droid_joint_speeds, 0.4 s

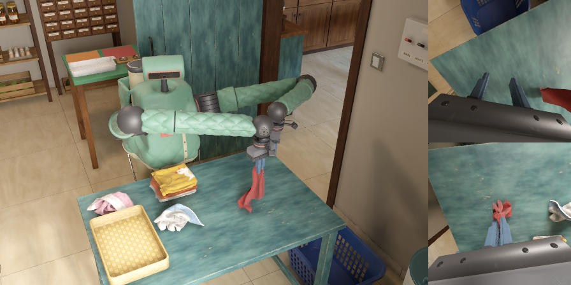R joints 123 13 -108 85 -57 84 60, 776 114 237, 0 0 -100, 8 -100 0, 5. L joints 114 67 -95 125 106 -98 -71, 594 324 161, 0 0 -100, 76 -65 0, 44. Torso joints 449. Base. Camera 1937 -736 1282, -74 40 -54, 48 87 -1

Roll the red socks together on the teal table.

[-0.05, 0.05, -0.06, -0.06, -0.04, -0.02, -0.11, 0.94, 0.00, 0.00, 0.00, 0.00, 0.00, 0.00, 0.00, 0.60, 0.000, 0.000, 0.000, 0.000]
